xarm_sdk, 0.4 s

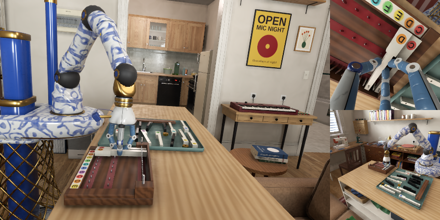R 345 -402 907, -3 -8 -100, 0 100 -8, 13, tips 0 -17 147, 11 9 145, -11 8 145. Base. Camera 383 -1099 1209, 14 97 -22, 99 -13 8
arm.set_servo_cartesian([345.0, -401.6, 907.3, -175.3, -1.5, 179.9])
arm.set_gripper_position(80)
arm.move_thumb(0.0, -16.6, 147.1)
arm.move_index(10.9, 8.6, 145.4)
arm.move_middle(-11.1, 8.1, 144.8)
base.move(0.0, 0.0, 0.0)

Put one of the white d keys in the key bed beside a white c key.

arm.set_servo_cartesian([345.0, -401.7, 906.4, -175.3, -1.5, 180.0])
arm.set_gripper_position(78)
arm.move_thumb(0.0, -17.7, 147.2)
arm.move_index(11.9, 8.6, 145.4)
arm.move_middle(-12.0, 8.1, 144.8)
